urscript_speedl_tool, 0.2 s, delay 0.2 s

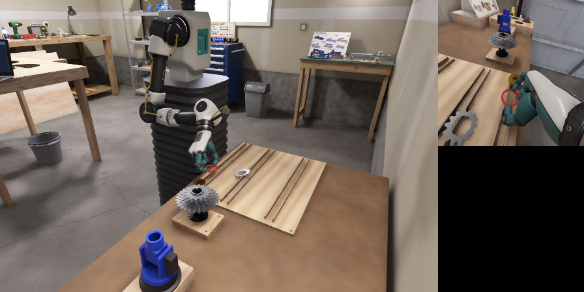R -27 475 773, 36 90 -26, -58 0 -82, 24, tips 16 20 107, 16 73 108, 6 45 64, -10 42 57, -22 42 51. Base. Camera 1300, 0 44 90, 100 0 0

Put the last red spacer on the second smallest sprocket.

speedl(in_tool([0.050, 0.064, -0.024, -0.02, -0.04, -0.01]), a=5)
rq_move(230)
set_thumb([0.000, 0.000, 0.000])
set_index([0.000, 0.000, 0.000])
set_middle([0.000, 0.000, 0.000])
set_ring([0.000, 0.000, 0.000])
set_little([0.000, 0.000, 0.000])
set_base([0.000, 0.000, 0.00])
